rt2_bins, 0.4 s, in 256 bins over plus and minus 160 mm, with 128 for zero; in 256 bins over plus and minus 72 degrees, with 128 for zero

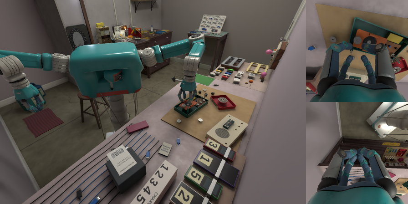R 369 -318 178, 0 1 -100, 3 100 1, 5, tips 0 -9 124, 9 0 124, 0 9 123, -9 0 123. L 366 438 113, 0 0 -100, -100 -4 0, 34, tips 0 24 123, 24 0 123, 0 -24 123, -24 0 124. Base. Camera 984 138 598, -79 13 -60, 18 98 -2

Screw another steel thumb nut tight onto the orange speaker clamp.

0 128 128 128 128 128 128 247 128 128 128 128 128 128 128 128 128 128 128 128 139 136 128 127 128 198 186 128 128 128 128 128 128 128 128 128 128 128 128 128 128 128
